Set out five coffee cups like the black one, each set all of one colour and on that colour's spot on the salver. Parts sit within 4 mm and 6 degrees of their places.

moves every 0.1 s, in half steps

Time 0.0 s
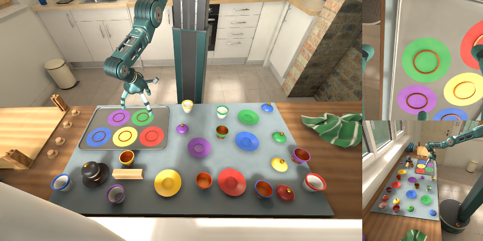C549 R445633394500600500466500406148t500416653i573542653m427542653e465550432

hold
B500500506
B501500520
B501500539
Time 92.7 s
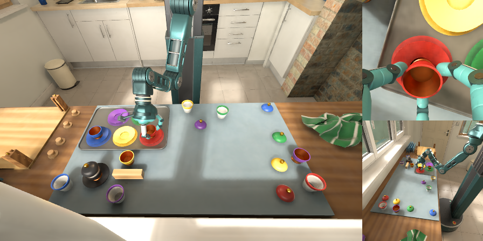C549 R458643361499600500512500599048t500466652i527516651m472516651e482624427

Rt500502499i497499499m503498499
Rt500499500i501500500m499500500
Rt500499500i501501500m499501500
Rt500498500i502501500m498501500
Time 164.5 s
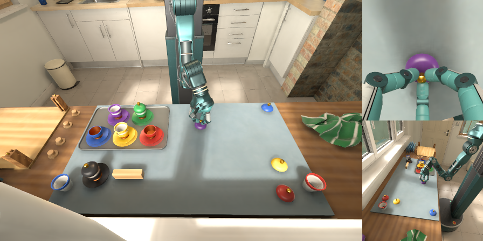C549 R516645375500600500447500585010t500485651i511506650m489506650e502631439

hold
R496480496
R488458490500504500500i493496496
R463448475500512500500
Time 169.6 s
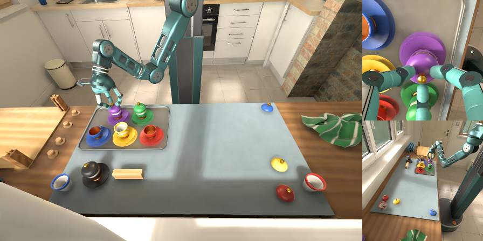C549 R412629392500600500546500589026t500478653i518511652m482511652e458618435

R500478500
R502458498
R512450484500496500500
R523456465498490500500t500498500i502501500m497501500
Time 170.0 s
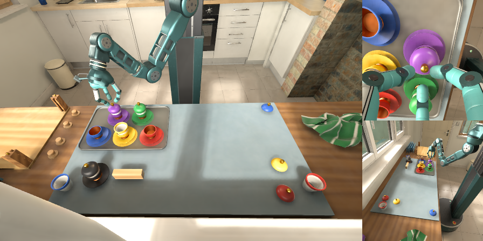C549 R414621390500600500544500590026t500478653i518511652m482511652e456615433

R540462439496484502500
R556470422496478502500t500498500i502501500
R566478412494476504500t500496500i504502500m496502500
R568484412492476504500t500497500i503501500m498501500
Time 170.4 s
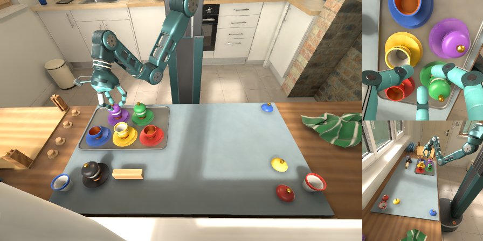C549 R425616374497600496530505595033t500475653i521512652m478513652e458611424

R570486412492478502500t500494500i506503500m495503500
R572486414490478502500t500498500i502501500m498501500
R574488416490478502500t500494500i506503500m494503500
R576490420490480502500t500498500i502501500m498501500
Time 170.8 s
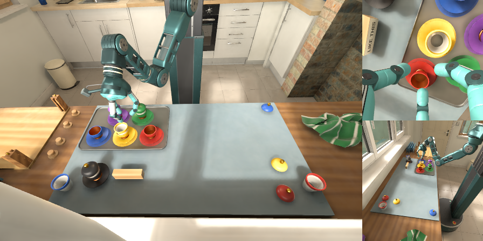C549 R440613356497599490515511598043t500470653i526515652m474515652e466609415

R580488422488480502500t500493500i507504500m494504500
R582488422486480502500t500498500i502501500m498501500
R582488424486480502500t500493500i506503500m494504500
R584490428488482500500t500498500i502501500m498501500
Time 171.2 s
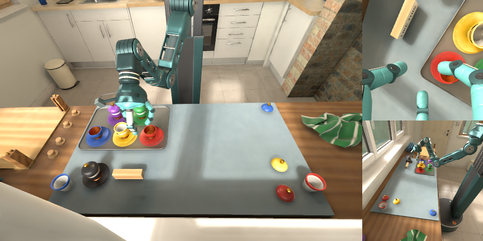C549 R455611342497598482502518598052t500466653i530517652m471517652e474608409

R586488432488482500500t500493500i506504500m494504500
R590488434486484500500t500499500i502501500m498501500
R590488436486484498500t500493500i506503500m494504500
R592490437486484498500t500498500i502501500m498501500
